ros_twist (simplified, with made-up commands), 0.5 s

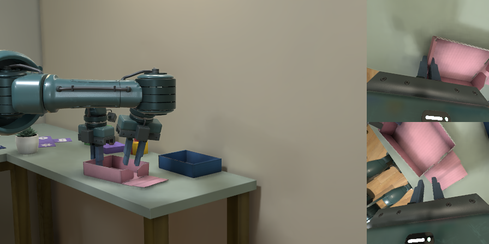R 441 -152 67, -8 27 -96, 90 -39 -18, 21. L 458 29 18, 0 0 -100, 10 -100 0, 5. Base. Camera -577 -1406 458, 68 71 -18, 72 -70 -1

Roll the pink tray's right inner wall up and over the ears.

right_twist: {linear: {x: 0.060, y: -0.109, z: 0.002}, angular: {x: 0.13, y: 0.44, z: -1.29}}
right_gripper: {position: 0.014}
left_twist: {linear: {x: 0.000, y: 0.000, z: 0.000}, angular: {x: -0.12, y: -0.02, z: 0.00}}
left_gripper: {position: 0.000}
cmd_vel: {linear: {x: 0.000, y: 0.000}, angular: {z: 0.000}}
